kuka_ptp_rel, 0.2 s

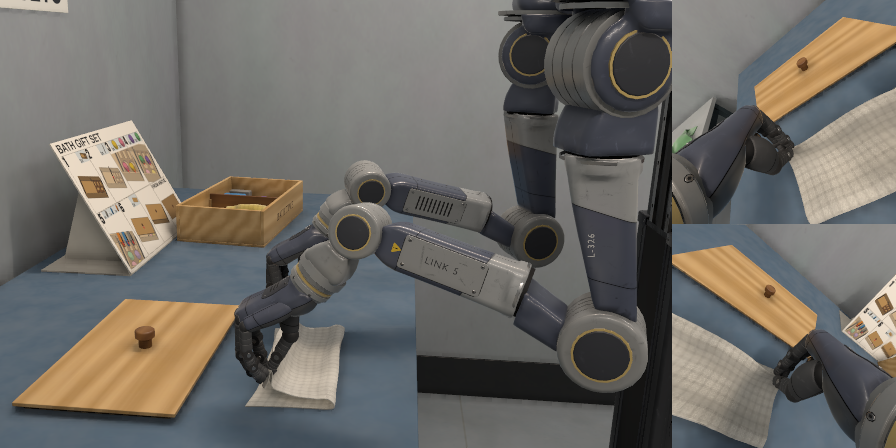R joints 18 1 -34 104 -8 -65 17, 462 -106 51, 5 6 -100, 100 2 5, 0, tips 16 33 123, 21 46 124, 6 48 126, -13 47 122, -28 49 109. L joints 16 -1 -32 105 -10 -65 19, 456 112 51, 6 -5 -100, -100 -2 -5, 0, tips 15 -39 123, 22 -49 125, 6 -46 125, -13 -47 122, -27 -49 109. Torso joints 637. Base. Camera 286 958 475, 9 -96 -26, -100 -10 2

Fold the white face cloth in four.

R: PTP_REL {A1 -0.09, A2 0.13, A3 0.04, A4 -1.88, A5 -0.38, A6 2.18, A7 0.31}
L: PTP_REL {A1 -0.12, A2 0.21, A3 0.01, A4 -1.91, A5 -0.56, A6 1.79, A7 0.37}
